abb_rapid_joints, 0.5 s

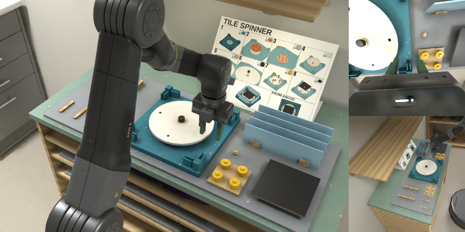R joints -3 37 89 0 54 3, 546 -40 111, 0 1 -100, 0 -100 -1, 44. Torso joints 494. Base. Camera -214 -396 888, 64 41 -65, 53 -85 -1
MoveAbsJ [-2.8,37.2,88.7,0.4,54.1,2.7], vmax, fine, tool0;
g_MoveTo 43.8;
Set_torso [494.2];
Set_base [0.0,0.0,0.0];

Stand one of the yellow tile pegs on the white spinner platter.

MoveAbsJ [5.2,39.8,92.8,0.0,47.5,-5.1], vmax, fine, tool0;
